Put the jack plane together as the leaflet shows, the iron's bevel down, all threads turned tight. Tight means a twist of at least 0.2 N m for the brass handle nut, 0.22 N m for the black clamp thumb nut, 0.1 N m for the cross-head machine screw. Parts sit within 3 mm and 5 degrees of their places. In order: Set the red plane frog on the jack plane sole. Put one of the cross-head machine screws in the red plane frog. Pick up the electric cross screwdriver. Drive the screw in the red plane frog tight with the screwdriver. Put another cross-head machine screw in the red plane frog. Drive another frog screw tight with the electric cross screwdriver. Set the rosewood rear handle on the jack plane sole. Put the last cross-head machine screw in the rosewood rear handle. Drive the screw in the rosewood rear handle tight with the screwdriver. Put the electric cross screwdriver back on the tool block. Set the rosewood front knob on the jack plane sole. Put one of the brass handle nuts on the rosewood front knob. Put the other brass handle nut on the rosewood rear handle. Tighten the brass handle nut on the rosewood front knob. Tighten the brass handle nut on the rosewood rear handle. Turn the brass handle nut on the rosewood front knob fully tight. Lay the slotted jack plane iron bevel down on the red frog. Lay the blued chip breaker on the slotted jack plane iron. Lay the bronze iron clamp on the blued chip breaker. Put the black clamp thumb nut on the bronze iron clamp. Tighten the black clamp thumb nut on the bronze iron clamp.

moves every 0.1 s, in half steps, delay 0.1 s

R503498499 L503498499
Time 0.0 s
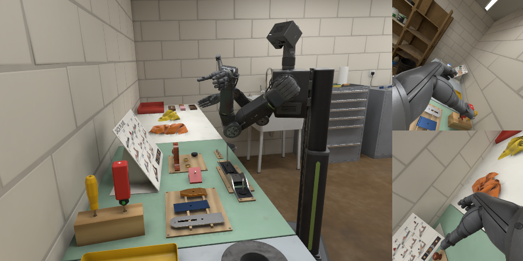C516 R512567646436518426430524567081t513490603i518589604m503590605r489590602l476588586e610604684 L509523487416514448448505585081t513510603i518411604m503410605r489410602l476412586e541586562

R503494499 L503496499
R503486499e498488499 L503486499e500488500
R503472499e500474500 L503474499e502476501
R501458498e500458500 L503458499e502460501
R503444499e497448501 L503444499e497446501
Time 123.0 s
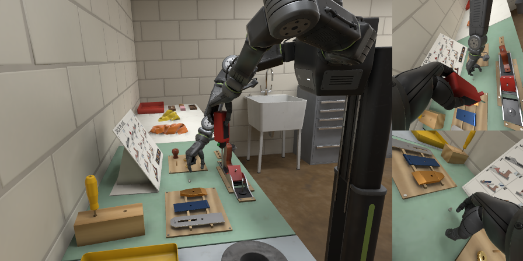C516 R495617509508599485414500449029t513510605i513568605m505536562r492534555l482533550e545516561 L521558473502600502573500432035t504485603i518439605m504436606r489438603l476442592e548481389

R494486505486512493500t500504500r500500501
Rt500504500
R502496501t500501500
Rt500502500i500497500m499500499r500500499
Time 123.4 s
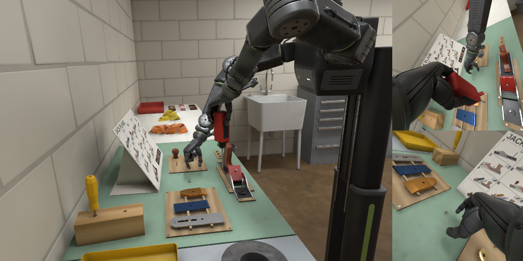C516 R494615510511597477411500455023t513514605i513563605m506536562r492534556l482533550e546517564 L521558473502600502573500432035t504485603i518439605m504436606r489438603l476442592e548481389

Ri500499500m499500500r500500499
Rt500503500i500498500m500500499 Lt510457481m500515495r501508498
Rt500501500i500501500m500500501r500500501
hold
hold
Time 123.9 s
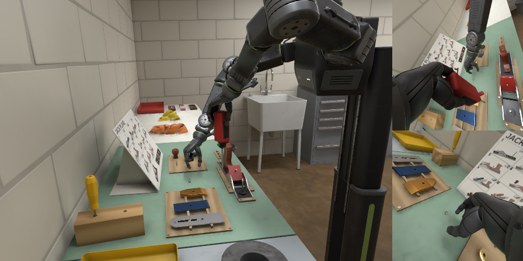C516 R494615510511597477411500455020t513516605i513562605m505536562r492534555l482533550e546517564 L521558473502600502573500432035t505485603i519439605m505436606r489438603l476442592e548481389

R499502497t500504500i500496500
R495508494502498501500t500505500
R485516487503494502500t500505500
R474526482505490503500t499505500i499496500
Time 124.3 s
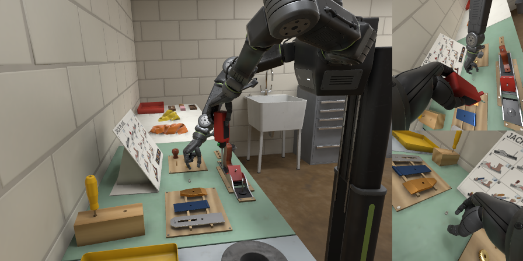C516 R493616509511597478411500454015t513520605i513559605m505536563r492534556l482533550e546518562 L521558473502600502573500432035t505485603i519439605m505437606r489438603l476442592e548481389

R468532476505488503500t499505500i499496500
R469536474506488502500t500505500i500496500e513570446
R477536477505490503500t500505500i500495500
R490534483t500505500i500495500
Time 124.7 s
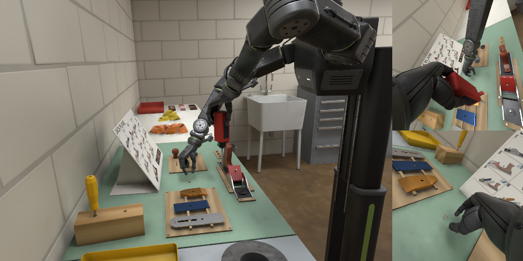C516 R488622505512597481415500448007t513526605i513554605m505536563r492534556l482533550e547528555 L521558473502600502573500432035t505485603i519439605m505437606r489438603l476442592e548481389

R498526492t500505500i500495500
R505518493502500501500t500505500i501495500
Rt500503499i500496499m500500499r500500499
Rt500503499i500496499m500500498r500500498l501500499
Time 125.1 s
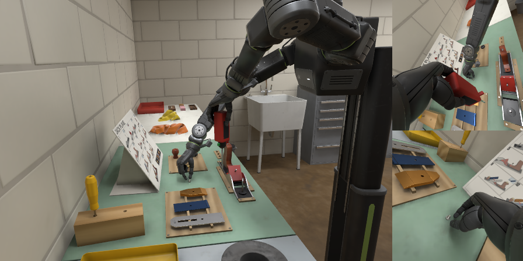C516 R487626504512598482415501447000t513531605i513548605m505536563r492534556l482533550e549533551 L521558473502600502573500432035t505485603i519439605m505437606r489438603l476442592e548481389

Ri500498499m500501500r500500499l501500500
Rt500502500i500498500m500500499r500500499
Rt500502500i500499500m500500499r500500499l500500499
Rm500500498r500500498
Rt500498501i500501501m500500501r500500501l500500501
hold
Rt500498500
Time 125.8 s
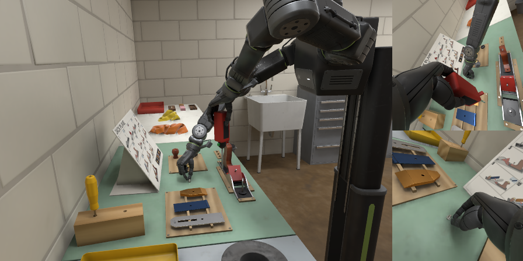C516 R487626503511598483415501447000t513532605i514547606m505536562r492534555l482533550e549533551 L521558473502600502573500432035t505485603i519439605m505437606r489438603l476442592e548481389

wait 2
R506498499
R507498497
R507498493499500502500
R508496491e503506502
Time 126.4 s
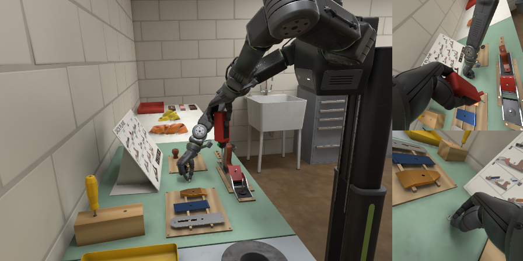C516 R487626503511598483415500447000t513531604i514547606m505536562r492534555l482533550e549533551 L521558473502600502573500432035t505485603i519439605m505437606r489438603l476442592e548481389

R510494490
R510494492
R509492494
R509494494
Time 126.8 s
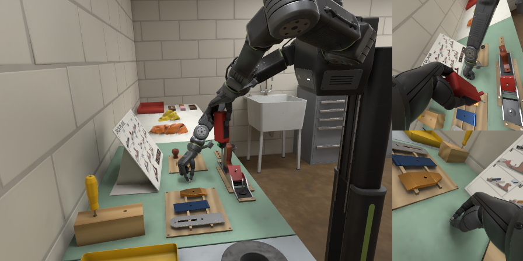C516 R488626501511598482415500447000t513531604i514547606m505536562r492534555l482533550e549532552 L521558473502600502573500432035t505485603i519439605m505437606r489438603l476442592e548481389

R510492492
R508494491
R510494490
R510494490
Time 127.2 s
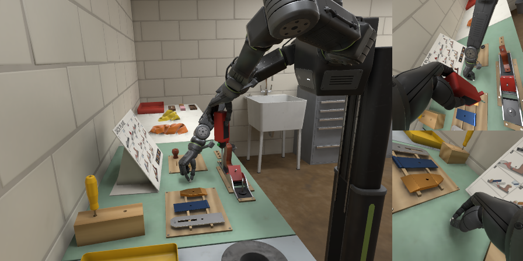C516 R489625500511598482415500447000t513531604i514547606m505536562r492534555l482533550e548531551 L521558473502600502573500432035t505485603i519439605m505437606r489438603l476442592e548481389

R510494490
R510490492t500497500i500503499
R508482498498500499500t500492500i499508499
R506472509498502499500t500487500i499514500
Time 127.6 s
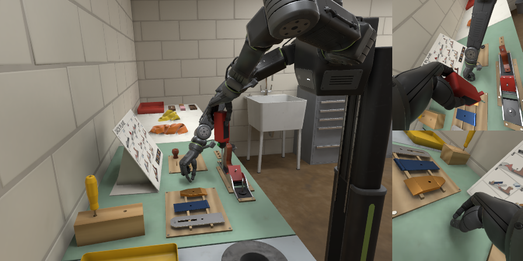C516 R490624498511598482415500447001t513529604i514549605m505536562r492534555l482533550e547529551 L521558473502600502573500432035t505485603i519439605m505437606r489438603l476442592e548481389

R507466525497506498500t500487500i499514500
R513464538495508497500
R516466547495510497500i500504500
R516468547493510495500
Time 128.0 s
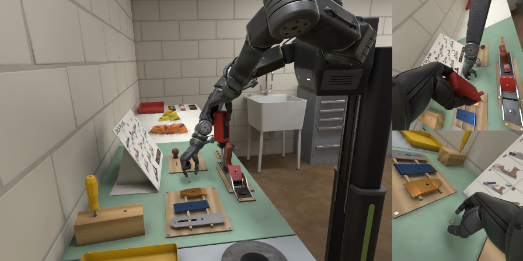C516 R491619503511597480413500450020t513517604i513563605m505536562r492534555l482533550e545522556 L521558473502600502573500432035t505485603i519439605m505437606r489438603l476442592e548481389

R513474541495510497500
R510482528
R509488516
R504494508498502499500
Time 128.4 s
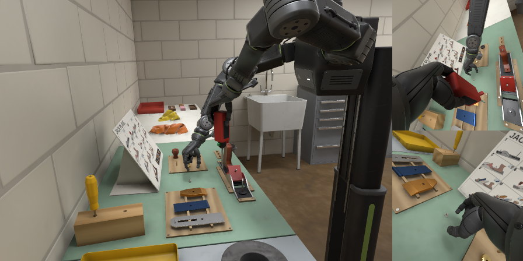C516 R493616508512597477411500454021t513516604i513563605m505536562r492534555l482533550e545518562 L521558473502600502573500432035t505485603i519439605m505437606r489438603l476442592e548481389

hold
hold
hold
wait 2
R501502498502498501500t500505500i500495500
